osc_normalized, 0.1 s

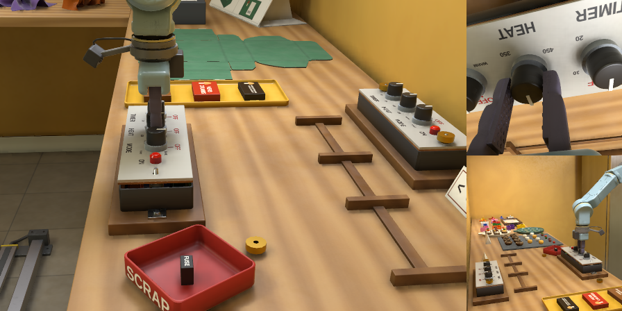R 561 44 92, 0 0 -100, 1 100 0, 27. Camera 571 -777 398, 12 90 -42, 99 -12 3

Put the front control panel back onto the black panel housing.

[0.001, 0.001, -0.015, 0.003, 0.000, 0.014, 1.00]
